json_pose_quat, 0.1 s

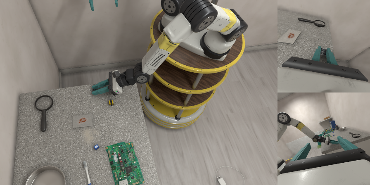R 358 -418 241, 72 69 -7, 68 -72 -13, 110. L 675 -248 19, 53 -68 -51, -79 -61 0, 23. Camera 1054 195 953, -45 -24 -86, -55 83 6
{"right": {"position": [0.358, -0.418, 0.241], "rotation": [0.297, -0.694, -0.231, -0.614], "gripper": 0.110}, "left": {"position": [0.675, -0.248, 0.019], "rotation": [0.217, 0.781, -0.383, 0.443], "gripper": 0.023}}

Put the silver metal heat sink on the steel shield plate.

{"right": {"rotation": [0.296, -0.694, -0.231, -0.614]}, "left": {"position": [0.674, -0.247, 0.023], "gripper": 0.017}}
